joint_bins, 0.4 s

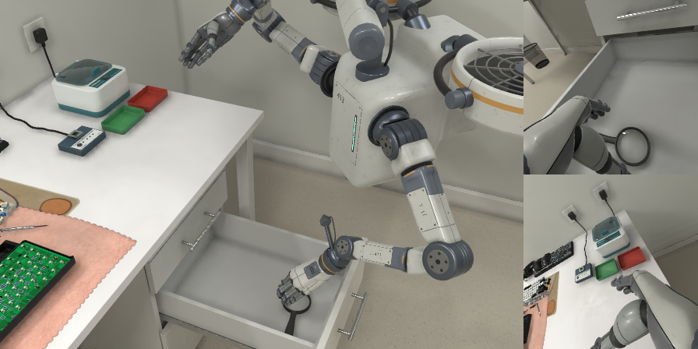R joints 112 77 -59 126 -94 100 -38, 406 -251 650, 67 55 -50, 37 -83 -42, 96, tips 15 -12 123, 21 106 124, 4 106 125, -13 107 122, -28 104 102. L joints -2 57 -62 119 -12 -40 92, 266 118 107, -6 -32 -95, -100 3 5, 96, tips 15 12 123, 21 -106 124, 4 -106 125, -13 -107 122, -27 -101 104. Torso joints 287. Camera 694 990 1253, -27 -74 -62, -93 36 -2

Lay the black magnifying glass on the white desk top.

128 128 128 128 128 128 128 255 128 128 128 128 128 128 128 128 128 128 128 128 128 128 128 130 99 118 105 102 109 105 255 128 128 128 128 128 128 128 128 128 128 128 128 128 128 128 128
